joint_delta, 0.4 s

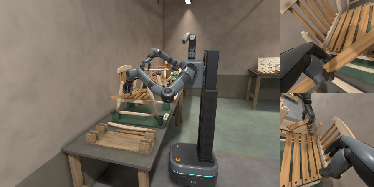R joints 27 80 2 128 98 -73 6, 501 -222 460, 7 9 -99, 70 70 11, 45, tips 16 16 124, 26 78 125, 6 77 124, -15 78 121. L joints 33 52 -19 112 72 -78 -7, 584 187 305, 0 -1 -100, -64 77 0, 31, tips 17 -22 124, 26 -69 125, 6 -69 125, -15 -69 121. Torso joints 594. Base. Camera 192 1555 703, 20 -94 -27, -98 -20 -4

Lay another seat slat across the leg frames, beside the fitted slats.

R499500501500500500500501t500499499i500500500m500500500r500500500 L515469418659317446826485t501483497i499509497m500506498r500502500 B500500500
